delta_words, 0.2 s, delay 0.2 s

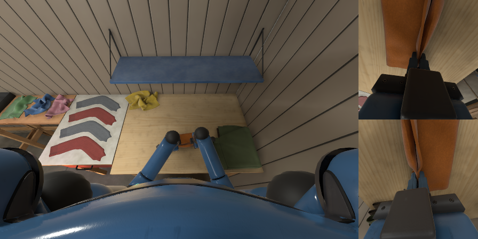R 109 792 297, -3 99 13, -16 -13 98, 9. L -37 790 278, -2 99 14, 17 14 -97, 10. Base. Head 0 58. Camera 817, 0 85 53, 100 0 0

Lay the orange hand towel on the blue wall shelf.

R up 39 away 1 tipaway 0 close 1 L left 1 up 37 near 1 tipaway 0 close 4 B500500500
